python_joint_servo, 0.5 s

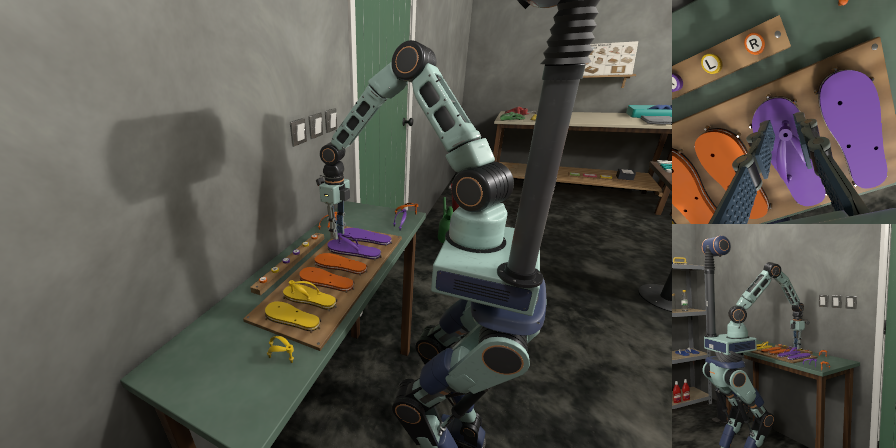R joints 27 34 21 109 -18 40 13, 489 -79 60, 0 0 -100, -13 -99 0, 28. Torso joints 346. Base. Camera -40 858 612, 44 -78 -44, -88 -47 -6
arm.servo_j([0.473, 0.599, 0.373, 1.906, -0.319, 0.696, 0.219])
arm.gripper.move(0.028)
torso.move(0.346)
base.move(0.000, 0.000, 0.000)

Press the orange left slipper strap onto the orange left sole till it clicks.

arm.servo_j([0.493, 0.606, 0.291, 1.725, -0.213, 0.844, 0.512])
arm.gripper.move(0.034)
